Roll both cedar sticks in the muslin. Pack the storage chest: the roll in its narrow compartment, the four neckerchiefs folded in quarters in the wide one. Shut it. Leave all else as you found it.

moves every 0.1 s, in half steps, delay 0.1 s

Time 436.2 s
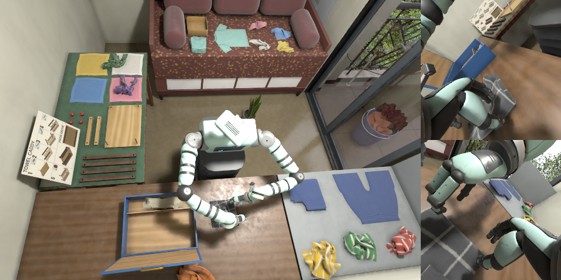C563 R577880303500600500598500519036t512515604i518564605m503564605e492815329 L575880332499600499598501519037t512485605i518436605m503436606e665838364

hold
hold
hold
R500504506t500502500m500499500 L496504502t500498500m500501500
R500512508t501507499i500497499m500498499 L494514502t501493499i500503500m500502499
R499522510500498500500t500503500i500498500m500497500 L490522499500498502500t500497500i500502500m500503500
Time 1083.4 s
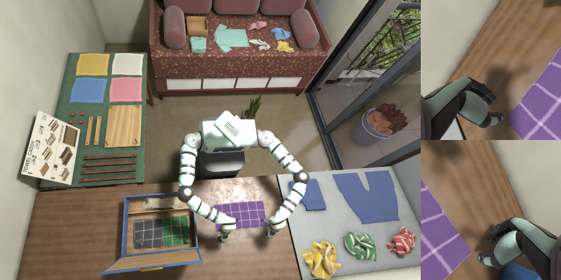C563 R548881281472591529516534407027t513519604i518559605m503559605e492819327 L623881288507592538499462592027t513481605i518441605m504441605e659813354

R506490508498500498500e500542504 L504490506496498504500t500507500i500493501m500493501
R513482515496500496500 L513482511491498510500t500512500i500488500m500488500
R525468523492500496500 L523474515487498515500t500516500i500484500m500484500
R533458528490500493500 L531468520483496521500t500518500i500483500m500482500
R538458532491500489500 L533466522483496525500t500518499i500484499m500482500
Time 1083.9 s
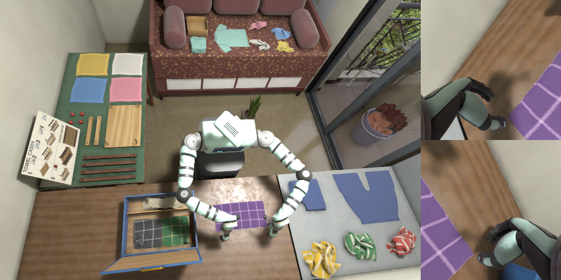C563 R551877284474593526517531406028t513519604i518560605m503559605e491823328 L625878290500595532500468595050t513491605i518429606m504429605e665811359

R542462534491500489500 L533470522483496525500t500514498i500489498m500487499
R550474541492500492500 L531482524483496525500i500493498
R557484549492500492500 L529492526483496525500i500497499m500497500
R563492556492500492500 L529500528481496525500
R565496558492500492500 L526502529481496523500
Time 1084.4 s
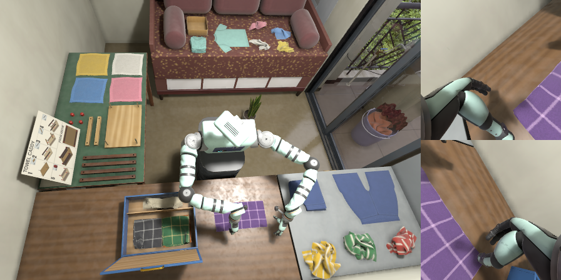C563 R565870294482597517519521404028t513519604i518560605m503559605e495818327 L634872295477596515502485599081t513510603i518411604m504411605e679811376

R565498560492500492500 L524504529483496523500
R565498560492500492500 L524504529483498525500
R563496558492500492500 L524504529483498525500
R565498560492500492500 L525504527481496525500
R565502558492500492500 L521508527481496525500
